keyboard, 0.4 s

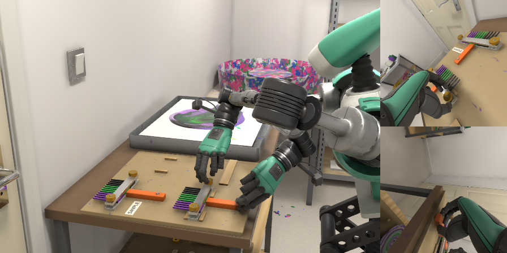R 130 545 1006, -73 65 20, -26 0 -97, 12, tips 15 32 124, 23 65 126, 6 52 121, -10 43 56, -22 42 51. L 49 517 1106, 0 100 0, 51 0 86, 34, tips 15 -22 124, 24 -71 126, 6 -71 125, -10 -40 66, -21 -39 59. Base. Camera 577, 0 32 95, 100 0 0

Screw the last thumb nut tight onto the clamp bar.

R> x12 L> f9
